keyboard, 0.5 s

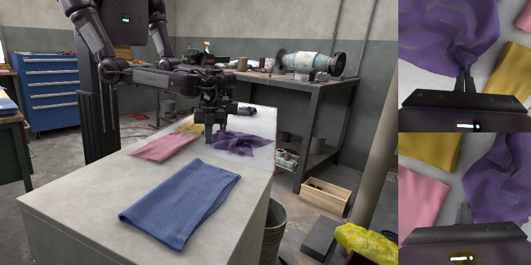R 47 347 874, 0 100 0, 100 0 7, 0. L 118 346 1018, 1 100 0, -99 1 17, 3. Base. Camera 1160, 1 34 94, 100 -4 0

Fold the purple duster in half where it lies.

R> a12 r1 s10 z4 L> d3 r25 w6 z2
